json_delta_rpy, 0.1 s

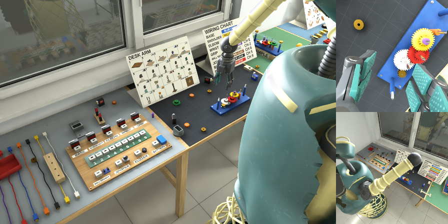R 694 -125 141, 0 0 -100, -84 -55 0, 60. Base. Camera -362 566 1017, 71 -25 -66, -33 -94 0

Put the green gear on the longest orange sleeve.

{"arm": {"position": {"x": 7.8, "y": 21.8, "z": -0.1}, "rotation": {"roll": 0.1, "pitch": 0.1, "yaw": -2.6}}}
